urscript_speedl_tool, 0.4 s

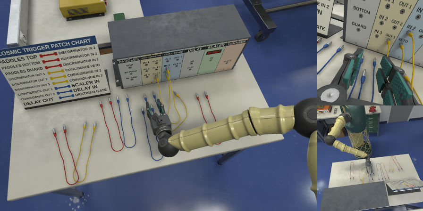R -2 913 436, -26 33 90, 96 0 28, 40. Camera 989, 2 90 44, 100 -2 0

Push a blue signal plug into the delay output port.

speedl(in_tool([-0.040, -0.020, -0.006, 0.00, 0.00, 0.00]), a=5)
rq_move(164)
